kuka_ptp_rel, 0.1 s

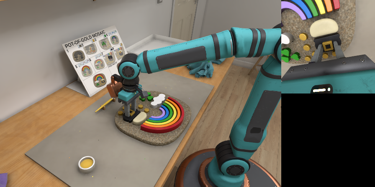R joints -42 -7 116 0 71 27, 436 341 59, -1 0 -100, -26 96 0, 36. Camera -124 783 645, 61 -55 -57, -65 -76 2

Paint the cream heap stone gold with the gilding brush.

PTP_REL {A1 0.16, A2 0.32, A3 -0.97, A4 -0.48, A5 -0.18, A6 1.97}
